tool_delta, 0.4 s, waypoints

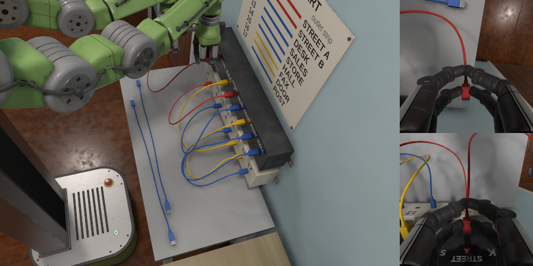R 79 687 730, 0 100 -1, -28 1 96, 0, tips 19 -2 146, 18 7 146, -18 12 146, -18 -11 146. L -48 801 887, 0 100 1, -37 -1 93, 0, tips 19 2 146, 18 -7 146, -18 -12 145, -18 11 146. Base. Camera 925, 8 84 54, 100 -10 0

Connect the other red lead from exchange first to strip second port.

R491499498500500500501t500531477i500458467m500457470r500542469 L500500500t500469478i500543466m500542470r500457469 B500500500
